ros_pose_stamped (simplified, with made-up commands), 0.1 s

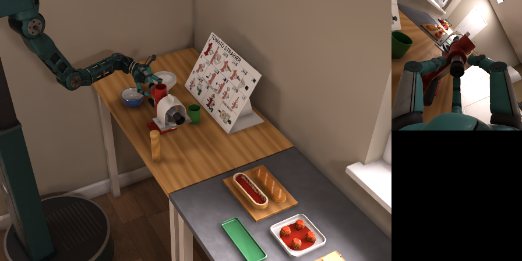R 506 -174 1030, -15 -99 0, -95 15 28, 50, tips 0 -33 152, 29 17 153, -29 17 153. Base. Camera -488 -1813 2335, 47 62 -63, 80 -60 0
pose: {position: {x: 0.5060, y: -0.1743, z: 1.0300}, orientation: {x: 0.531, y: -0.468, z: 0.380, w: 0.595}}
gripper: {position: 0.0499}
thumb: {thumb_x: 0.0000, thumb_y: -0.0328, thumb_z: 0.1522}
index: {index_x: 0.0291, index_y: 0.0168, index_z: 0.1526}
middle: {middle_x: -0.0289, middle_y: 0.0167, middle_z: 0.1526}
base: {forward: 0.0000, left: 0.0000, turn_left: 0.000}

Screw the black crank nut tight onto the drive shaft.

pose: {position: {x: 0.5054, y: -0.1701, z: 1.0299}, orientation: {x: 0.589, y: -0.395, z: 0.298, w: 0.639}}
gripper: {position: 0.0497}
thumb: {thumb_x: 0.0000, thumb_y: -0.0326, thumb_z: 0.1524}
index: {index_x: 0.0288, index_y: 0.0171, index_z: 0.1527}
middle: {middle_x: -0.0287, middle_y: 0.0167, middle_z: 0.1527}
